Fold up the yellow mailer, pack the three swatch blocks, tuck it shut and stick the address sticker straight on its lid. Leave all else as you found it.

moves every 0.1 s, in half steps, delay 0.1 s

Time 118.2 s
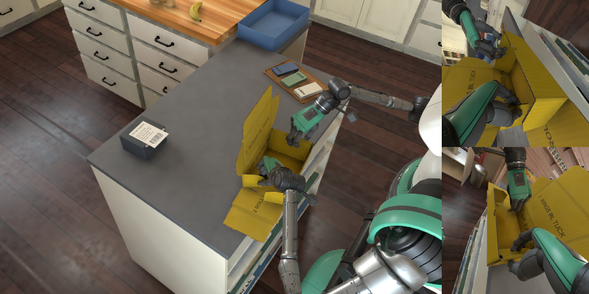C550 R563739452493600505412496452022t515531623i523564623m507572624r490541558l479540553e666717466 L529744415449584517466499406000t517459624i523446626m508449624r490457556l478458551e539716302

R491510505517474499500i499497499m500502500l500499501
R492512503517472499500t500502499i499499499m500502500
R492512503517472499500t501501499i499501500m500503500 L501500502
R492512503517472499500t501500499i500502500m500503500
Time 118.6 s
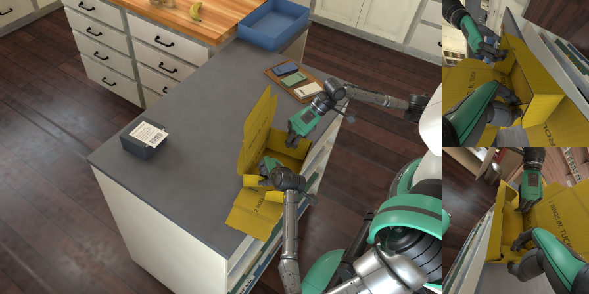C550 R561740453491598516422503437025t514528623i523564623m507574624r490541559l478539553e662716468 L529744415449584518466499406000t518459624i525446626m509449624r490457556l478458551e539716302

R492512503516474498500t501503499i500500501m500499500
R496510501517486492500t500505499i500499500m500497500
R496510498519500488500t500496501i501507502m500500501r500499507l501500507
R496508495519506485500t500497502i501506502
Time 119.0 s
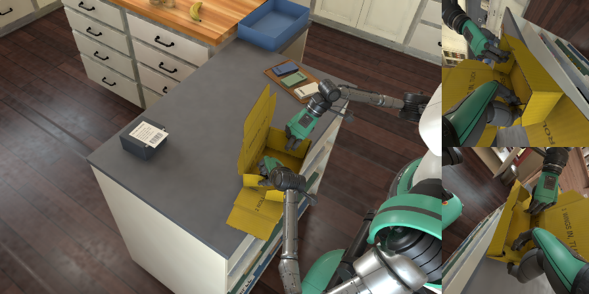C550 R560742454491596526434514426027t515527623i522565623m507574624r490541559l478539553e658714469 L529744415449584518466499406000t518459624i525446626m509449624r490457556l478458551e539716302

R496508495518506484500t501502500i501502501m500499500r500500504l500500504
R498506497519506485500t502511498i500494499m500495499r500501498l500501498 Lt503467482i495519491
R499504498519506485500t502517496i499492498m499493498r500500497
R499504498519506485500t502514497r500500497
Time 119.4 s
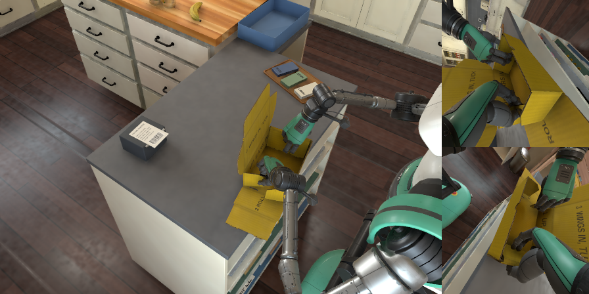C550 R560743454503592540434532432031t515525623i523569625m507573625r490540564l479539558e651714469 L529744415449584518466499406000t517459624i523446626m509449624r490457556l478458551e539716302

R499504498521508484500t502515497i499492499m500493499r500500497l501501498 Li497521490m497512493
R501506502524508479500t503526492i499487497m500487497l500501498
R501508504526510478500t503531488i499485495m500486496r500500497l500500498 Lm499511494
R498506504518506484500t502529488i499486495m499487496l500500498 Lt503467482i495519491m503506497
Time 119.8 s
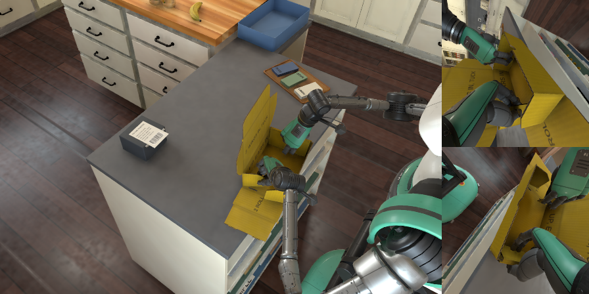C550 R561743455515584552435548441021t517530623i523564624m506570623r490540561l479541555e643713468 L529744415449584517466499406000t517459624i525446626m502450624r490457556l478458551e539716302

R498506504t501525490i499487496m499487496r500501497l500501498
R499506506l500501498 Lt501467482i495520490m500508495
R500506507506502495500l500501498 Lt502469483i498523489m500510494
R500506507r499501499
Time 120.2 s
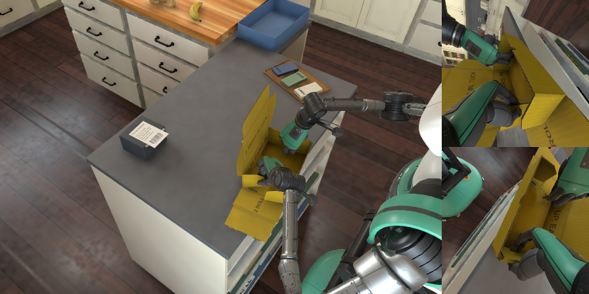C550 R561743456519581556437554444017t516534622i523562624m507569623r490541557l478541553e641712468 L529744415449584517466499406000t516458623i521445626m505449624r490457556l478458551e539716302

R499506506507502492500 Li496521490
R500506507507502492500
R500506507508502494500i498486495m499487497r500502499l500500499
R500506507508502494500
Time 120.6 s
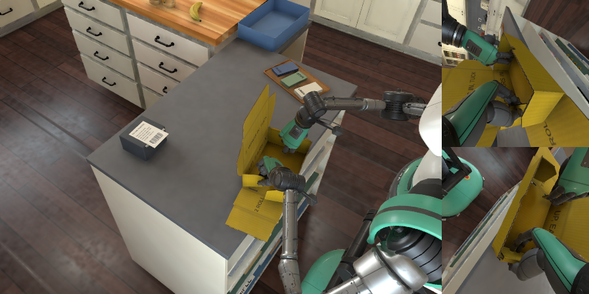C550 R561743457518581557438554443017t516534622i524562624m507569623r490542556l478542552e641712468 L529744415449584518466499406000t518459624i524446626m508449624r490457556l478458551e539716302

R500506507 Lt500468482i495519490m497510494
R499506506
hold
Lt501469483i497522489
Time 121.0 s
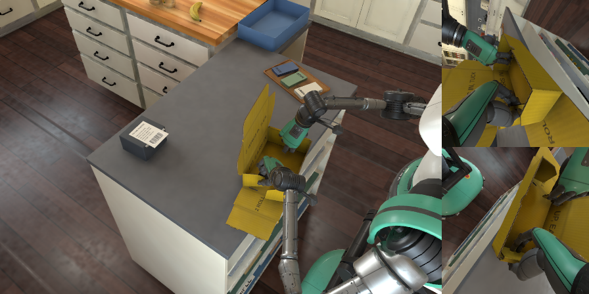C550 R561743457517580557438554442017t516534622i524562624m507569623r490544556l478542551e642712469 L529744415449584518466499406000t516459623i522446626m506448624r490457556l478458551e539716302

hold
R501506504505502494500t501524491m499489498 Lt500476489i498518492m500507497
R504506505496500501500t501521492i498488495m499490498 Lt500491497i499506498m500502499
R505504506486498508500t501519494i498488496 Lt499500500i499499500m500499500
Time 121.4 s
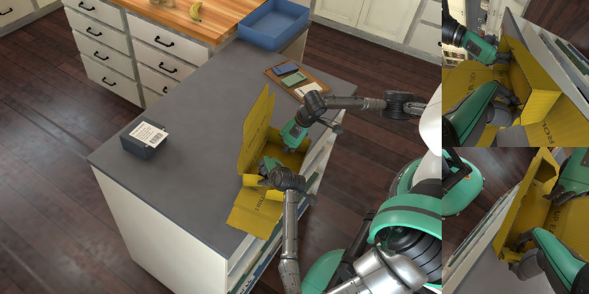C550 R561743458516582556438552441016t516534622i524562624m507569623r490544556l478542551e642712469 L529744415449584518466499406000t516459624i523446626m506448624r490457556l478458551e539716302

R506504508481496512500t501515495i498489496m500491498 Lt500501500i499499500m500499500
R505504506479494516500i498488496m500490497 Li499498500m500498500
R505502506478494517500t501513496i498487496m500491498 Lt500501500i499498500m500498500
R505500506476494518500 Lt500505500i499494500m500494500r500501501l500501501
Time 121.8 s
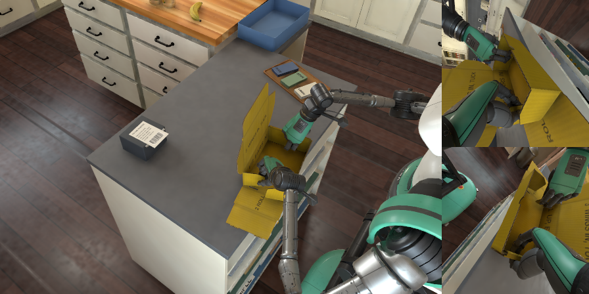C550 R561744458503591542436534431009t515538621i523559623m507564623r490544556l478542551e650712470 L529744415449584518466499406002t516461624i522443626m506446625r490457556l478458551e539716302

R504500505476494518500 Lt499510500i501493500m500491501r500501502
R504502505475492520500t502514496i499488496 Lt499508500r500502506l501502505
R505504506475492520500 Li502497499r500501504l501501504
R505506506476494518500t502515495i499488496m499495499 Lm500498500r500501506
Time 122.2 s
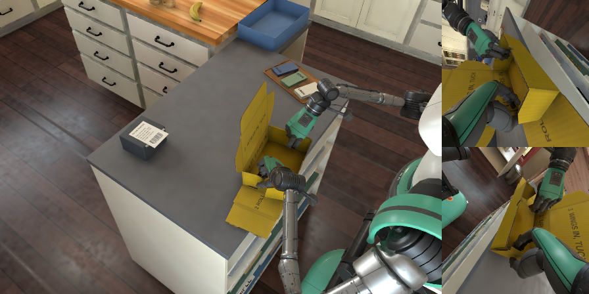C550 R561744459488596525437512423006t515539622i523558624m507562623r490544556l478542551e659713470 L529744415449584518466499406018t515470624i522436626m506437625r490459560l478460554e539716302

R504512505483496511500t502516494i498488495 Li501499500r500501505l500500502
R502518503491498505500 Lr500501503
R502526503494500502500 Lr500500502l500500502
R502532503494500502500t503518493i499493497m500494497
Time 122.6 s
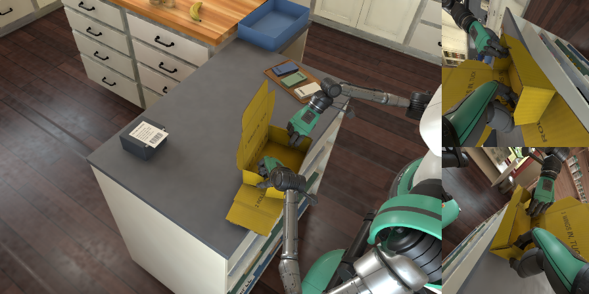C550 R561744459479597516439500420005t514538622i522556624m506560624r490544556l478542551e664714469 L529744415449584518466499406020t515471624i524435626m506436625r490460565l478461557e539716302

R504538505 Ll501500502
R504544505494500499500i499493498
hold
Rt502514495i500495498m500497498 Lt501500501l500500501
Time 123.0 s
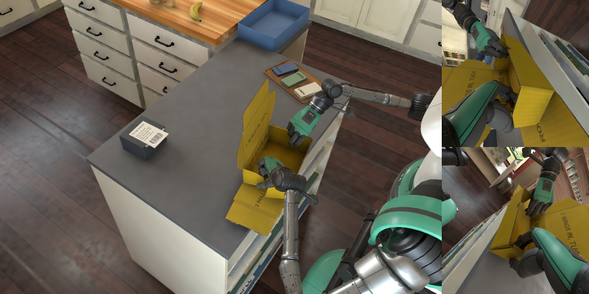C550 R561745459476596515440498420005t514538622i522556624m506559623r490544556l478542551e665714468 L529744414449584518466499406020t514471624i524435626m506436625r490460566l479461559e539716302

Rt501505498i500498499m500499499 Lt502500501
Rt501500500i500501500m500501500
Rt501500500i500502500m500502501r500500501 L498502504t502499500
Rt501500500i500503500m500503501
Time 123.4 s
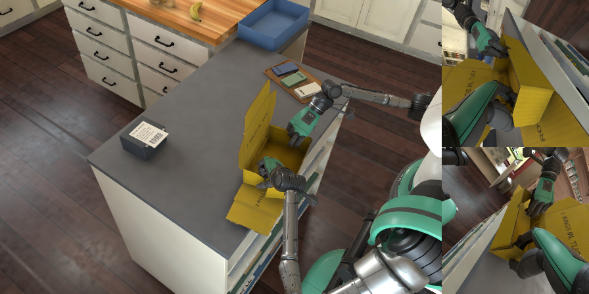C550 R561745458476596515440498420008t514535623i523556624m506559623r490544555l478542550e665714468 L529744414449584518466499406021t515471625i524435626m506436625r490460566l479461560e539716302

Rt500500499i500503500m500503500
Rt500499499i500503500
hold
Rr500501502 Lt500499499
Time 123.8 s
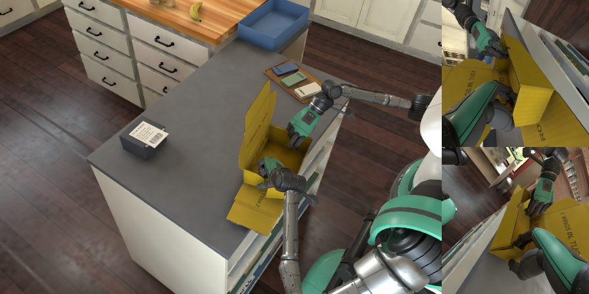C550 R561745458476596515440497420014t514533622i523560624m506563623r490544555l478542550e666715468 L529744414449584518466499406020t516471625i524435626m506436625r490460566l479461560e539716302

Rt501501500
hold
hold
Rr500501503
hold
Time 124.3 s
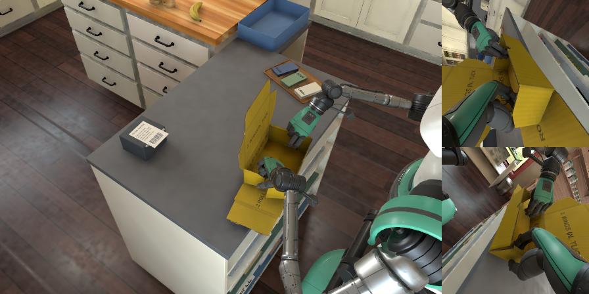C550 R561745458475596515440497420014t514533623i523560624m506563623r490544555l478542550e666715468 L529744414449584518466499406020t516470624i524435626m506436625r490460566l479461560e539716302

Rr499501503
Rt501501500r499501503 Lt499500500
Rr499501504
Rt500502500
hold
Rr500502504 L498502507
L496504508
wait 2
